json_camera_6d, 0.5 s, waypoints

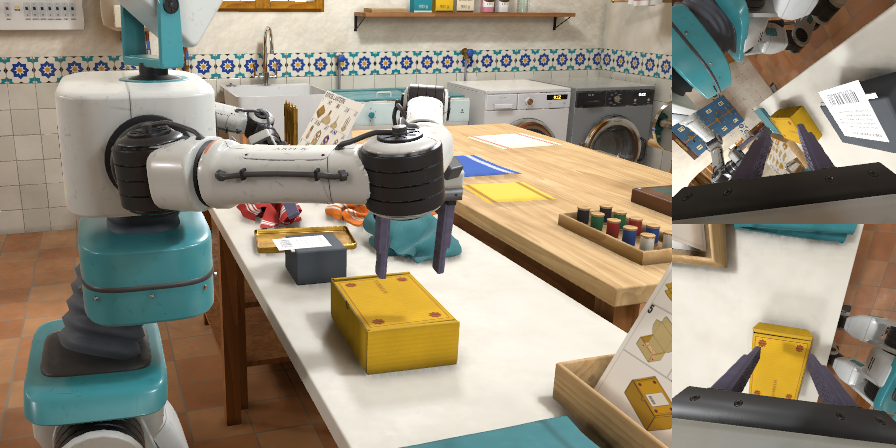R 117 67 1173, -4 91 41, -97 7 -25, 85. L -99 -42 1517, 29 70 -65, 31 58 76, 50. Base. Camera 578, 1 -96 -29
{"right": {"position": [0.117, 0.067, 1.173], "rotation": [0.255, 0.406, -0.877, -0.966, 0.067, -0.250], "gripper": 0.085}, "left": {"position": [-0.099, -0.042, 1.517], "rotation": [-0.905, 0.422, 0.049, 0.309, 0.576, 0.757], "gripper": 0.050}, "base": [0.000, 0.000, 0.000]}

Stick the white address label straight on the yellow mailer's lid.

{"right": {"position": [0.126, 0.061, 1.168], "rotation": [0.255, 0.418, -0.872, -0.966, 0.067, -0.250], "gripper": 0.085}, "left": {"position": [-0.130, -0.040, 1.554], "rotation": [-0.843, 0.215, -0.493, -0.148, 0.788, 0.597], "gripper": 0.050}, "base": [0.000, 0.000, 0.000]}
